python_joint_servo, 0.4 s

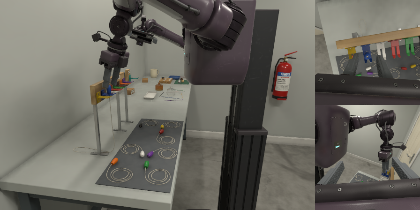R joints -30 70 51 123 -62 76 -143, 313 -220 1253, -16 98 -7, 94 18 28, 110. L joints 114 30 -97 123 -77 4 -19, 419 36 1092, 27 -12 -95, -41 -91 0, 40. Torso joints 778. Camera 231 825 1255, 2 -95 -30, -100 -1 0
right.servo_j([-0.525, 1.219, 0.884, 2.151, -1.077, 1.321, -2.501])
right.gripper.move(0.110)
left.servo_j([1.995, 0.515, -1.689, 2.143, -1.343, 0.072, -0.338])
left.gripper.move(0.040)
torso.move(0.778)

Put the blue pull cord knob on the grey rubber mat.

right.servo_j([-0.526, 1.218, 0.884, 2.153, -1.078, 1.320, -2.502])
left.servo_j([2.047, 0.486, -1.811, 2.140, -1.235, 0.049, -0.324])
left.gripper.move(0.000)
